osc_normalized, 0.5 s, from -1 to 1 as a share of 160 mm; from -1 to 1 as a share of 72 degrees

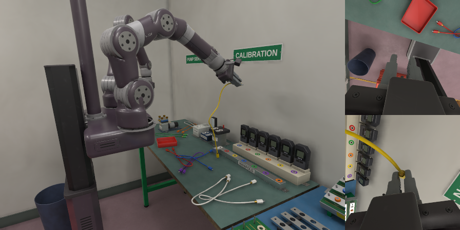R 601 -80 429, 81 5 -59, 49 48 72, 12. L 294 396 307, 1 0 -100, 10 -99 0, 23. Base. Camera -95 -831 533, 40 88 -25, 90 -42 -5

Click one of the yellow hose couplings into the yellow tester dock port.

[-0.002, -0.260, -0.542, 0.357, 0.014, -0.330, 1.00, 0.000, 0.000, 0.000, 0.000, 0.000, 0.000, 0.51, 0.000, 0.000, 0.000]
